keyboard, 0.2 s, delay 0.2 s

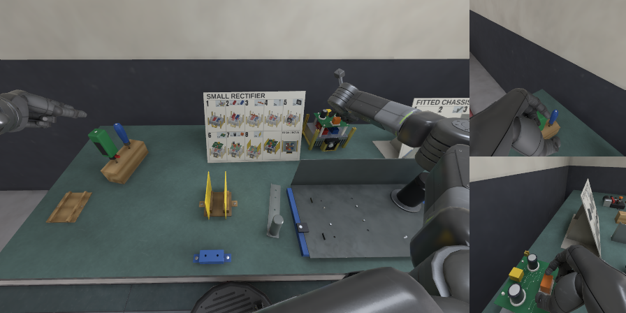R 439 452 668, -6 82 56, 100 1 9, 20, tips 15 23 124, 15 71 125, 7 43 73, -10 40 64, -22 40 56. L -391 249 384, 37 64 67, 87 0 -49, 21, tips 15 -22 124, 15 -73 126, 6 -44 74, -10 -41 66, -22 -39 60. Base. Head -16 47. Camera 631, 0 73 68, 100 0 0

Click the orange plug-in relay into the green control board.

R> f7 little 0 0 1 L> x1
